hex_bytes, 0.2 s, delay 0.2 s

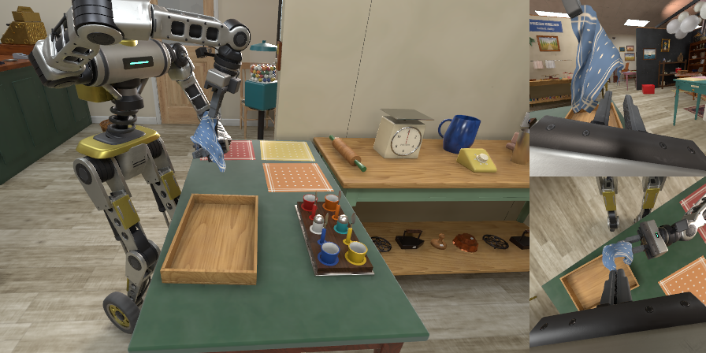R -134 221 796, -30 95 8, 26 0 96, 2. L -185 363 829, -20 -17 -96, -95 28 15, 22. Base. Camera 543, 2 46 89, 100 -4 0

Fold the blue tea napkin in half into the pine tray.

800800800800800800FFF8517FF85580C7FF802CD9800800800
